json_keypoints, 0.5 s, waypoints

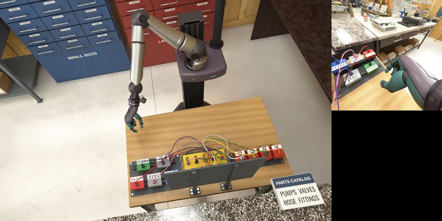R 397 -398 225, 42 26 -87, 58 -82 3, 15, tips 16 26 124, 15 68 126, 6 44 74, -10 40 66, -21 39 60. Base. Camera 1012 -174 1408, -51 -4 -86, 12 99 -12
{"arm": {"points": [346.7, -428.6, 329.8, 386.7, -383.5, 224.6, 406.7, -411.7, 225.8], "thumb": [15.5, 26.2, 124.4], "index": [15.3, 67.8, 125.5], "middle": [6.3, 43.8, 73.7], "ring": [-9.6, 40.2, 66.0], "little": [-21.3, 39.2, 59.8]}, "base": [0.0, 0.0, 0.000]}

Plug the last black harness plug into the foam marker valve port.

{"arm": {"points": [313.4, -409.4, 352.0, 350.7, -366.1, 245.1, 370.4, -393.9, 246.2], "thumb": [15.4, 26.3, 124.4], "index": [15.0, 67.6, 125.6], "middle": [6.3, 43.5, 73.4], "ring": [-9.6, 40.4, 65.4], "little": [-21.1, 39.2, 59.9]}, "base": [-0.1, -0.1, 0.000]}
